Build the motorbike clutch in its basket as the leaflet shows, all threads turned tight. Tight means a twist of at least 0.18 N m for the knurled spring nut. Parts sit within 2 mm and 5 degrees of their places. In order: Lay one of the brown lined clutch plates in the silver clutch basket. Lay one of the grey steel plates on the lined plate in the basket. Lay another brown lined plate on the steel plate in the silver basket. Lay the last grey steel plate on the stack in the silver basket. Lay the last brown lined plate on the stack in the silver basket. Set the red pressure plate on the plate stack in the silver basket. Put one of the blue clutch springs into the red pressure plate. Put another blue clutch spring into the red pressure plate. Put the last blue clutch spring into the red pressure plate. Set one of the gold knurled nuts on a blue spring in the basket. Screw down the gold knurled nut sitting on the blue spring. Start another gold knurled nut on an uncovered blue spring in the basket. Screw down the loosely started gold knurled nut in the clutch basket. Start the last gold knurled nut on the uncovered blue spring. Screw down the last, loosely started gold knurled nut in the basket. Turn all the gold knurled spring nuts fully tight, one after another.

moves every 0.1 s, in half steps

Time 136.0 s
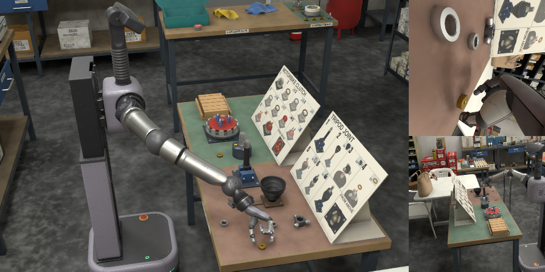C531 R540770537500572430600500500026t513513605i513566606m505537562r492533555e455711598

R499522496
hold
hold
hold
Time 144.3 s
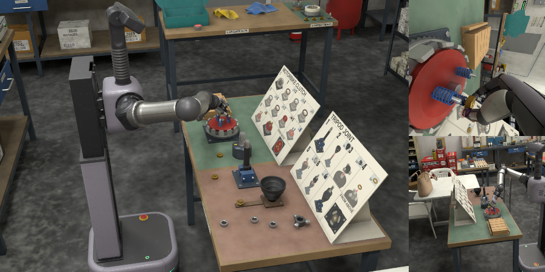C531 R519752722570571506491499600012t512521605i513555606m505537555r492535549e480695627

Rt500497500i500504500
Rt500496500i500505500
Rt501495500i500506500m500500502r500499503
Rt501498500m500500505r500499504
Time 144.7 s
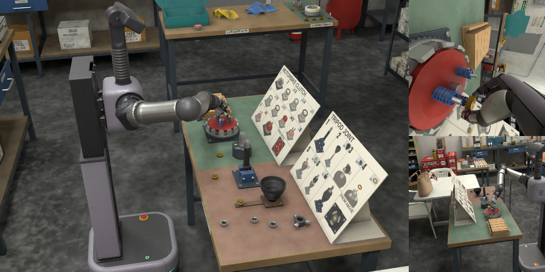C531 R519753722570571506491499600019t512517605i513560606m505537555r492535550e480695627

Rm500500505r500499504
Rm500500505r500499503
R498496501r500500502
R496484501i500499500r500500502
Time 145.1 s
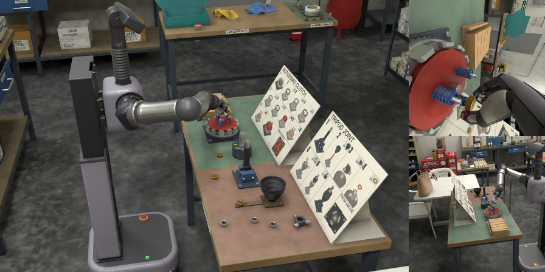C531 R519753722570571506491499600021t512516605i513563606m505537561r492534554e480695627

R492470501
R487452500
R487436500
R487426500e475456494
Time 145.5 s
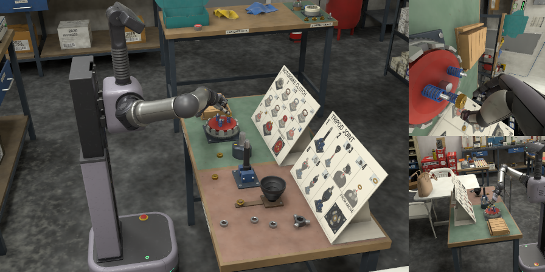C531 R518748722570571506491499600021t512516605i513562606m505537562r492534556e478690627

R490426501
R492444501
hold
hold
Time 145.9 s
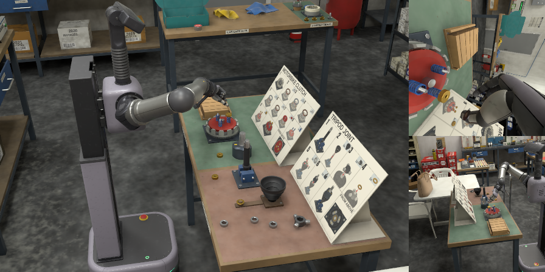C531 R517737722570571506491500600021t512516605i513562606m505537562r492534556e474685626

hold
hold
hold
R499496503
R499486503e500488500
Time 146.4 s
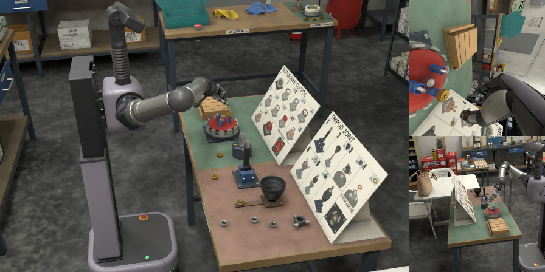C531 R517736722570571506491499600021t512516605i513562606m505537562r492534556e474684626

R499472503e500474500
R499454503e500456500
R499440503e498444501
R499432503e496438499
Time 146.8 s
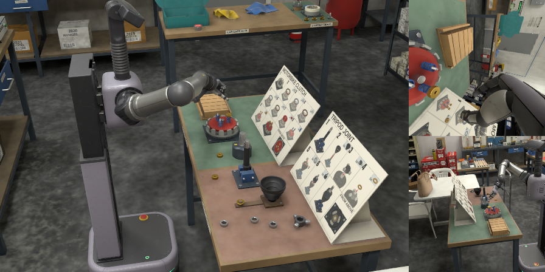C531 R517730722570571506491499600021t512516605i513562606m505537562r492534556e474679626

R498436501e496440499
R498442501e497444499
R498446501e500446500
R499446503e500446500
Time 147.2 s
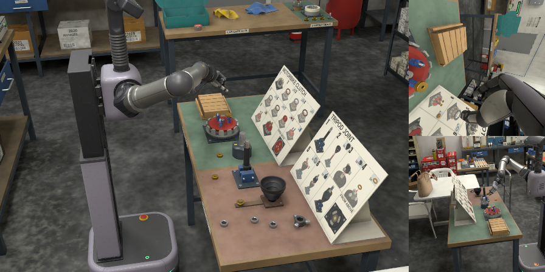C531 R517719722570571506491499600021t512516605i513562606m505537562r492534556e473669626

R499446503e500446500
R499448503e500448500
R499448503e500448500
R499448503e500448500
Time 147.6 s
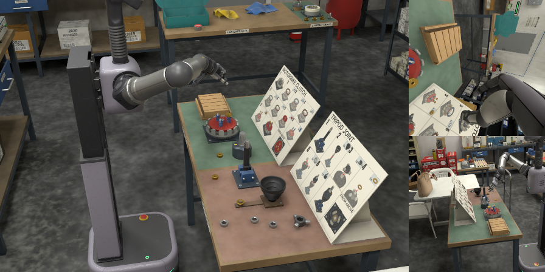C531 R517710722570571506491499600021t512516605i513562606m505537562r492534556e473660626

R499448503e500448500
R499454503e504452499
R498466501e506462500
hold
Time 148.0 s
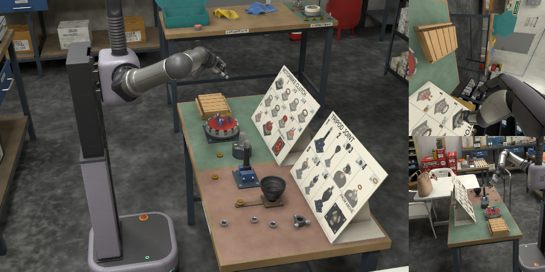C531 R517703722570571506491499600021t512516605i513562606m505537562r492534556e474652626

hold
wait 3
Rt500498500i500503500m500500502
Rt500491501i501511501m499501514
R499498503t500481500i503519500m498516533
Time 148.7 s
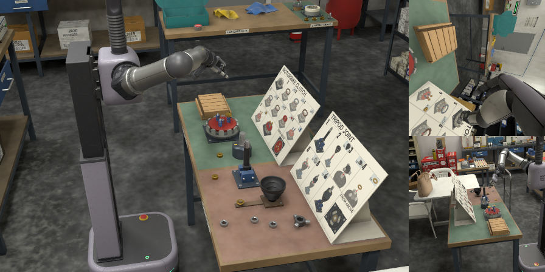C531 R517703722570571506491500600024t512514605i513566606m505536566r492534556e474651626

Rt500477499i505521499m498542540
Rt501481497i505514498m501551528
Ri505509498m502537511
Rm502519501
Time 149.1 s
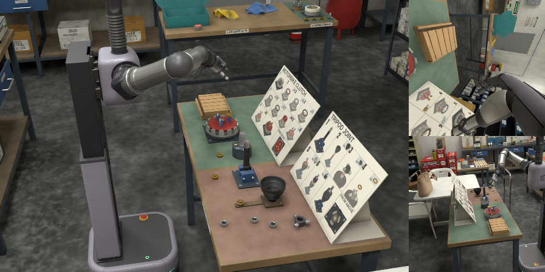C531 R517703722570571506491499600081t513491604i518586605m505583606r492534556e474651626

hold
hold
hold
hold
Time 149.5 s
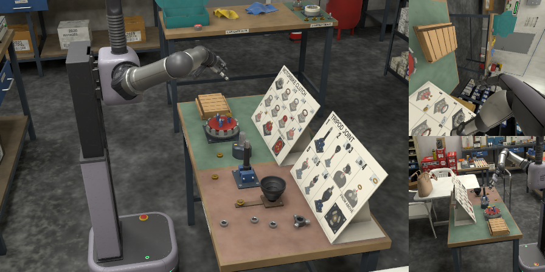C531 R517703722570571506491499600081t513489603i520589604m505589606r492534556e474651626

R500518500490482508500t500505502i500496501m500498500
R502536499482464514500t500517502i500487501m500490500e499486515
R508548499477452520500i500486501m500489500e513508513
R509552501478448522500t500512500i500489500m500489500e532548508
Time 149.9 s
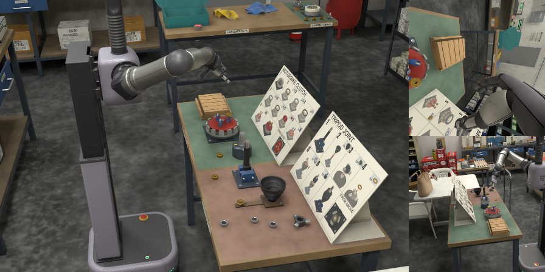C531 R517709721563577511473508596061t513504605i520576606m505580606r492534556e474650628

R509556503478444522500t499508499i500490499m500489499
R507560502476440525500t499504500i500490500m500489500
R505562503475436525500t500506500i500495500m500489500
R503562503473436526500t500505500i500496500m500495500
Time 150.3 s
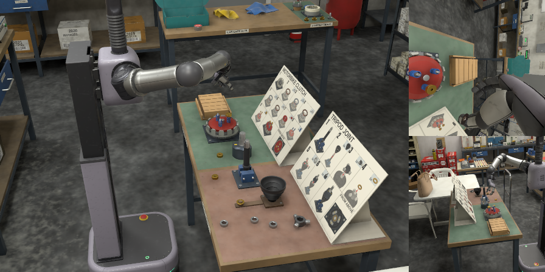C531 R519719721547587517443515581044t513511605i520566605m505567606r492534556e482662630

R504562505473434526500m500496500
R506562504473436526500t500502500
R506562504473436526500t501509499i499494500m500494499r500500498
R506562504473438526500t500503500i500498500m500498500r500500499
